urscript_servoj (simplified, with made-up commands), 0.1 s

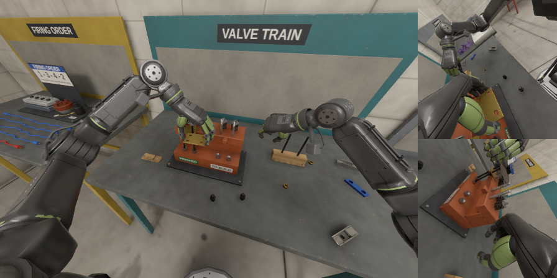R joints 65 38 -45 96 74 -72 -39, 571 -129 182, 43 -3 -90, 22 97 7, 20, tips 15 22 124, 16 72 125, 6 43 74, -10 41 65, -21 39 59. L joints 79 41 -52 94 108 -92 -37, 452 136 230, -1 -1 -100, 4 100 -1, 70, tips 14 -6 124, 21 -90 126, 4 -90 125, -12 -90 122, -28 -87 109. Torso joints 415. Base. Camera 107 17 533, 75 15 -64, 20 -98 0
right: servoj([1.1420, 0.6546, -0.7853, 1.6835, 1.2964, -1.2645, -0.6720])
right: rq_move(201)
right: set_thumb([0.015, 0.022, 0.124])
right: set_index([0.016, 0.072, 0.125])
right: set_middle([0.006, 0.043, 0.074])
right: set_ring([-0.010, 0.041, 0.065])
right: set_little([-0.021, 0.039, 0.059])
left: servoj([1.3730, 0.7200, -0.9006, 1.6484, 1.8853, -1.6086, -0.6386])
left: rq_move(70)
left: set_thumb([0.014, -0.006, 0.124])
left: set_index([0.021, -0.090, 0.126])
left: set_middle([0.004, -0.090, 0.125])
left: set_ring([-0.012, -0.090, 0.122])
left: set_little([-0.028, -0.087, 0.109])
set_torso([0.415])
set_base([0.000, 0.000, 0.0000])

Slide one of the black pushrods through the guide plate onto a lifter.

right: servoj([1.2273, 0.6189, -0.7732, 1.4451, 1.3927, -1.3640, -0.7250])
left: servoj([1.4540, 0.5645, -0.9221, 1.4636, 1.8585, -1.6424, -0.6726])
left: rq_move(109)
left: set_thumb([0.014, -0.018, 0.124])
left: set_index([0.020, -0.083, 0.126])
left: set_middle([0.004, -0.087, 0.125])
left: set_ring([-0.013, -0.089, 0.122])
